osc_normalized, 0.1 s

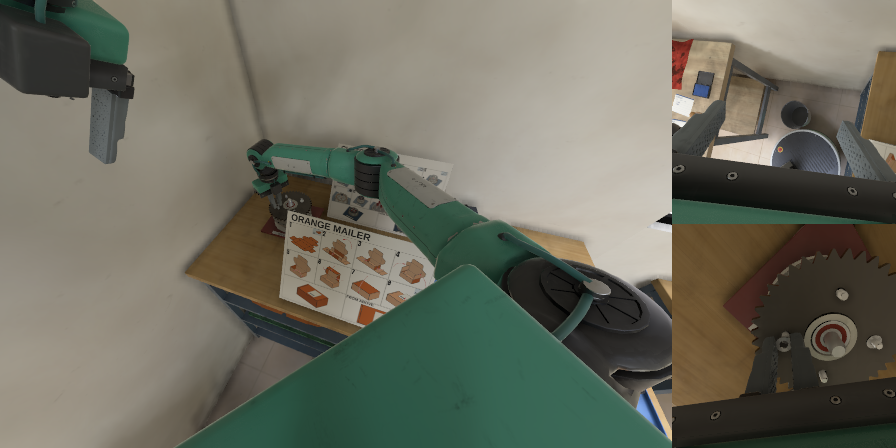R 769 -152 126, 0 -1 -100, 20 -98 1, 14. L 379 100 618, 10 59 -81, 64 -66 -40, 110. Base. Head -30 49. Camera 124 -39 714, 57 -33 -75, -50 -87 0

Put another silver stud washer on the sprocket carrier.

[0.000, 0.000, 0.000, 0.000, 0.000, 0.000, 0.84, -0.001, -0.002, 0.001, 0.000, 0.000, 0.000, -1.00, 0.000, 0.000, 0.000, 0.000, 0.000]
